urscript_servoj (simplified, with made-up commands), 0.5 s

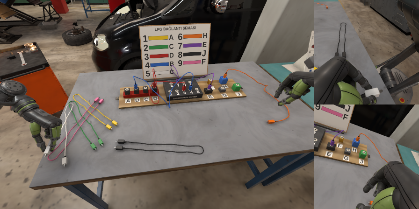R joints 103 81 -93 105 80 -64 41, 493 -394 1038, 4 17 -98, 98 -17 1, 12, tips 15 28 124, 15 66 125, 6 44 74, -10 40 66, -21 39 60. L joints 81 73 -96 76 136 -101 -66, 318 395 921, -63 -9 -77, -15 99 1, 2, tips 16 -34 124, 16 -58 126, 7 -45 63, -10 -42 56, -22 -42 50. Torso joints 405. Base. Head 4 45. Camera 102 6 1376, 70 5 -71, 7 -100 0
right: servoj([1.7985, 1.4066, -1.6161, 1.8407, 1.3879, -1.1142, 0.7150])
right: rq_move(224)
right: set_thumb([0.015, 0.028, 0.124])
right: set_index([0.015, 0.066, 0.125])
right: set_middle([0.006, 0.044, 0.074])
right: set_ring([-0.010, 0.040, 0.066])
right: set_little([-0.021, 0.039, 0.060])
left: servoj([1.4072, 1.2682, -1.6842, 1.3316, 2.3691, -1.7552, -1.1496])
left: rq_move(249)
left: set_thumb([0.016, -0.034, 0.124])
left: set_index([0.016, -0.058, 0.126])
left: set_middle([0.007, -0.045, 0.063])
left: set_ring([-0.010, -0.042, 0.056])
left: set_little([-0.022, -0.042, 0.050])
set_torso([0.405])
set_base([0.000, 0.000, 0.0000])
set_head([0.0670, 0.7902])

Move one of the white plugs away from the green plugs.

right: servoj([1.7978, 1.4044, -1.6166, 1.8387, 1.3872, -1.1140, 0.7153])
right: set_index([0.014, 0.066, 0.125])
right: set_middle([0.006, 0.044, 0.075])
right: set_ring([-0.010, 0.041, 0.066])
right: set_little([-0.021, 0.039, 0.059])
left: servoj([1.2590, 1.2902, -1.7069, 1.2464, 2.3768, -1.6705, -1.2983])
left: rq_move(254)
left: set_thumb([0.018, -0.050, 0.120])
left: set_index([0.019, -0.041, 0.120])
left: set_little([-0.021, -0.041, 0.051])
set_base([0.000, 0.000, -0.0001])
set_head([0.0650, 0.7902])
